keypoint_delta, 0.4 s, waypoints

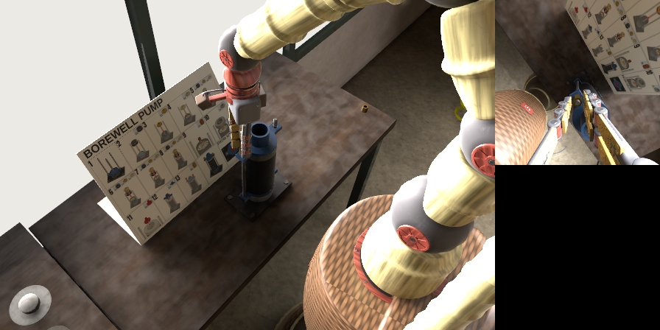R -15 796 638, 0 100 0, -31 0 95, 24. Base. Camera 1060, 0 81 59, 100 1 0

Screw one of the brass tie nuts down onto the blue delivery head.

R500499500528500527472500473 B500500500
